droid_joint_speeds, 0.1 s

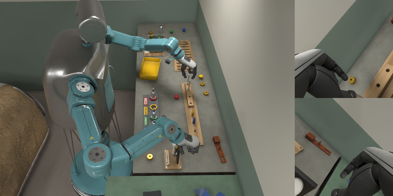R joints 75 74 -72 113 59 -61 44, 509 -359 167, -1 0 -100, 100 0 -1, 17, tips 15 25 124, 15 69 126, 6 44 74. L joints 52 32 -40 102 36 -77 26, 579 167 148, 8 -3 -100, -95 29 -9, 14, tips 15 -26 124, 15 -67 126, 6 -43 74. Torso joints 304. Base. Camera 339 -998 1139, 0 71 -71, 100 -1 -1

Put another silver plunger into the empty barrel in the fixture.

[0.00, 0.00, 0.00, 0.00, 0.00, 0.00, 0.00, 0.83, 0.000, 0.000, 0.000, 0.000, 0.000, 0.000, 0.000, 0.000, 0.000, -0.04, 0.01, 0.04, -0.14, 0.00, 0.15, -0.02, 0.85, 0.000, 0.000, 0.000, 0.000, 0.000, 0.000, 0.000, 0.000, 0.000, 0.000, 0.000, 0.000, 0.00]
